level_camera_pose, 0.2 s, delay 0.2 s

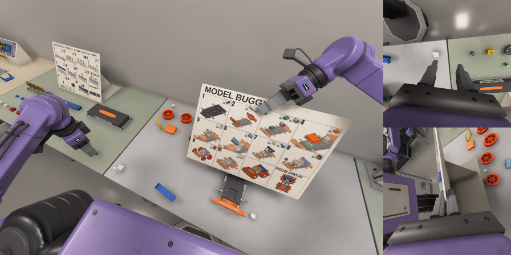R 217 316 321, -71 69 -12, 34 49 80, 7. L -395 491 281, 0 100 0, -76 0 65, 46. Base. Camera 1522, 0 79 62, 100 0 0
R554579330429569488534549580007 L401623320500600500424500565046 B500500500

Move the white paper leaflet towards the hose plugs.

R583579322428569508555550568000
